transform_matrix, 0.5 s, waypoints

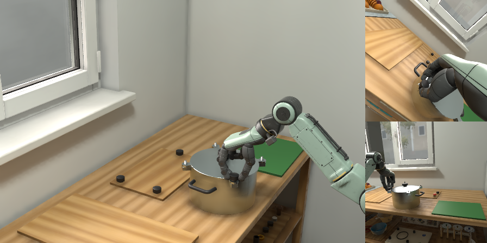R 446 138 938, 5 1 -100, 92 38 5, 22, tips 19 35 148, 31 76 150, 8 76 149, -13 49 71. Base. Camera -448 1210 1662, 67 -64 -37, -68 -73 2
matrix: -0.381 0.923 0.045 0.446 0.924 0.381 0.015 0.138 -0.003 0.048 -0.999 0.938; gripper: 0.022; thumb: 0.019 0.035 0.148; index: 0.031 0.076 0.150; middle: 0.008 0.076 0.149; ring: -0.013 0.049 0.071
base: 0.000 0.000 0.000

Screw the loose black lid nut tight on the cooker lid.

matrix: 0.270 0.959 0.085 0.446 0.955 -0.278 0.100 0.139 0.119 0.055 -0.991 0.939; gripper: 0.007; thumb: 0.021 0.045 0.146; index: 0.031 0.071 0.149; middle: 0.008 0.073 0.148; ring: -0.013 0.050 0.068
